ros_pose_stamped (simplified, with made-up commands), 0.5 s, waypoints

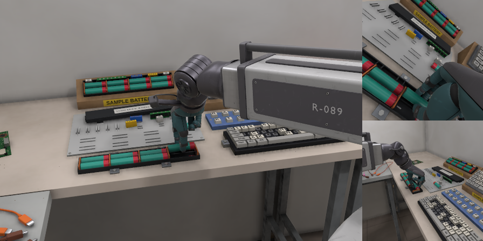R 625 134 16, -8 5 -100, 95 -31 -9, 13, tips 15 33 121, 23 61 123, 6 62 122, -8 28 65, -17 31 56. Base. Camera -117 513 494, 80 -41 -44, -47 -88 -4
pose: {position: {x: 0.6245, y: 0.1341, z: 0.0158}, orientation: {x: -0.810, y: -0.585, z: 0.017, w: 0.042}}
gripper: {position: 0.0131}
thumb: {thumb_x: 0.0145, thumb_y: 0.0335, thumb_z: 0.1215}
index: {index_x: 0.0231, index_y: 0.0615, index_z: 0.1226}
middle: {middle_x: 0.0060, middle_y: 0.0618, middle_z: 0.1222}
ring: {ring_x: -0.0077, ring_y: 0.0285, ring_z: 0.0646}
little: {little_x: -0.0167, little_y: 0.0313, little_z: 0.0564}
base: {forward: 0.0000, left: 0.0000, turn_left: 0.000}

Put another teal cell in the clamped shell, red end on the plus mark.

pose: {position: {x: 0.6246, y: 0.1341, z: 0.0161}, orientation: {x: -0.810, y: -0.585, z: 0.017, w: 0.042}}
gripper: {position: 0.0157}
thumb: {thumb_x: 0.0146, thumb_y: 0.0323, thumb_z: 0.1215}
index: {index_x: 0.0231, index_y: 0.0625, index_z: 0.1226}
middle: {middle_x: 0.0060, middle_y: 0.0628, middle_z: 0.1222}
ring: {ring_x: -0.0077, ring_y: 0.0284, ring_z: 0.0641}
little: {little_x: -0.0163, little_y: 0.0313, little_z: 0.0571}
base: {forward: -0.0001, left: 0.0000, turn_left: 0.000}
